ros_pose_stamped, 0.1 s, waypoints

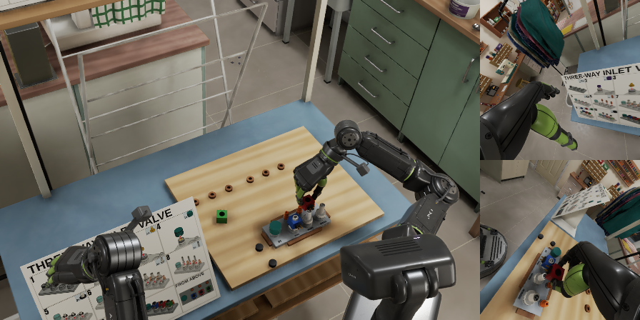R 295 -410 137, 0 0 -100, 60 80 0, 14, tips 15 26 124, 15 66 125, 7 44 63, -10 42 56, -22 42 51. L 566 163 370, 0 0 -100, -100 0 0, 96, tips 15 12 123, 21 -106 124, 4 -106 125, -13 -107 122, -28 -104 102. Base. Camera 112 527 1287, 26 -63 -73, -91 -42 3
right_pose: {position: {x: 0.2947, y: -0.4101, z: 0.1375}, orientation: {x: 0.317, y: 0.948, z: 0.002, w: 0.001}}
right_gripper: {position: 0.0145}
right_thumb: {thumb_x: 0.0149, thumb_y: 0.0260, thumb_z: 0.1240}
right_index: {index_x: 0.0148, index_y: 0.0664, index_z: 0.1249}
right_middle: {middle_x: 0.0069, middle_y: 0.0445, middle_z: 0.0629}
right_ring: {ring_x: -0.0100, ring_y: 0.0423, ring_z: 0.0558}
right_little: {little_x: -0.0219, little_y: 0.0421, little_z: 0.0509}
left_pose: {position: {x: 0.5664, y: 0.1635, z: 0.3704}, orientation: {x: 0.708, y: -0.707, z: -0.001, w: 0.001}}
left_gripper: {position: 0.0960}
left_thumb: {thumb_x: 0.0150, thumb_y: 0.0120, thumb_z: 0.1231}
left_index: {index_x: 0.0211, index_y: -0.1056, index_z: 0.1242}
left_middle: {middle_x: 0.0040, middle_y: -0.1062, middle_z: 0.1253}
left_ring: {ring_x: -0.0126, ring_y: -0.1069, ring_z: 0.1215}
left_little: {little_x: -0.0281, little_y: -0.1044, little_z: 0.1022}
base: {forward: 0.0000, left: 0.0000, turn_left: 0.000}

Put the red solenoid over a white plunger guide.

right_pose: {position: {x: 0.2837, y: -0.4071, z: 0.1303}, orientation: {x: 0.313, y: 0.950, z: 0.004, w: -0.004}}
right_gripper: {position: 0.0010}
right_thumb: {thumb_x: 0.0161, thumb_y: 0.0423, thumb_z: 0.1194}
right_index: {index_x: 0.0181, index_y: 0.0501, index_z: 0.1197}
right_middle: {middle_x: 0.0069, middle_y: 0.0445, middle_z: 0.0628}
right_ring: {ring_x: -0.0095, ring_y: 0.0411, ring_z: 0.0567}
right_little: {little_x: -0.0215, little_y: 0.0421, little_z: 0.0507}
left_pose: {position: {x: 0.5674, y: 0.1637, z: 0.3703}, orientation: {x: 0.708, y: -0.706, z: 0.000, w: 0.001}}
base: {forward: 0.0002, left: -0.0002, turn_left: 0.000}
